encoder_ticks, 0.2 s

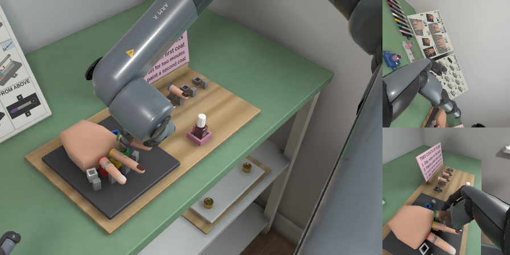R joints 92 56 -112 110 -115 80 11, 486 -211 85, 46 8 -89, -17 -97 -18, 3, tips 17 33 123, 25 59 125, 6 45 63, -14 43 56. L joints -34 22 0 130 -88 22 -142, 441 168 267, 48 -86 15, -86 -43 28, 96, tips 17 13 122, 29 -106 123, 6 -107 125, -18 -107 121. Torso joints 684. Base. Camera 133 280 702, 31 -65 -69, -87 -49 8
3096,2688,769,3304,734,2959,2169,3,17,33,123,25,59,125,6,45,63,-14,43,56,1656,2300,2053,3530,1050,2302,428,96,17,13,122,29,-106,123,6,-107,125,-18,-107,121,684,0,0,2048

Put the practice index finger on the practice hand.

3096,2683,767,3300,735,2965,2167,0,19,47,119,24,46,119,6,45,63,-13,43,56,1656,2300,2053,3530,1050,2302,428,96,17,13,122,29,-106,124,6,-107,125,-18,-107,121,684,0,0,2048
